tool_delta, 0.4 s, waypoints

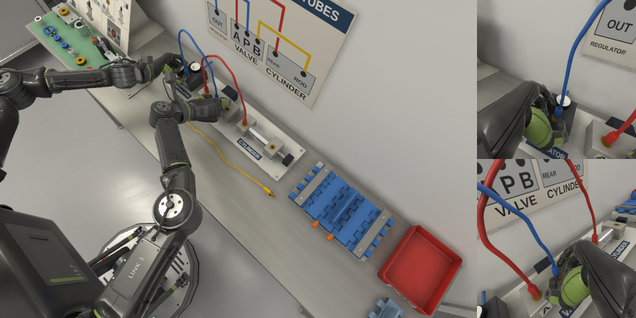R -68 727 515, 19 64 74, 98 -7 -19, 13, tips 20 28 107, 17 67 108, 7 44 67, -10 41 59, -22 40 53. L -174 729 615, 75 66 -1, -7 7 -100, 14, tips 19 -26 108, 17 -67 108, 7 -44 67, -10 -41 59, -22 -41 53. Base. Camera 789, 1 93 37, 100 -1 0

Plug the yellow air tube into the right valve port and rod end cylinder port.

R478495448501489491504t498497499i500501500m500499507r500499506l501499504 L485530453499488506502t498501499i500498500m500500507r500501505l500502506 B500500500
